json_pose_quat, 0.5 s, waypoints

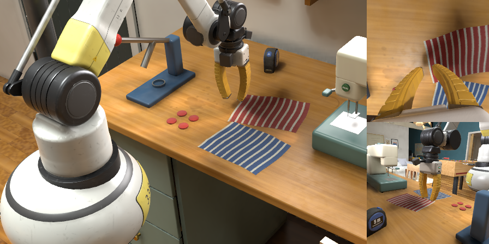R 420 404 40, 0 -1 -100, 87 -50 0, 26. Camera 269 -1069 995, 0 82 -57, 99 -7 -10
{"arm": {"position": [0.420, 0.404, 0.040], "rotation": [0.002, 0.866, 0.500, -0.002], "gripper": 0.026}}

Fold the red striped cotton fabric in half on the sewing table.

{"arm": {"position": [0.424, 0.406, 0.008], "gripper": 0.025}}
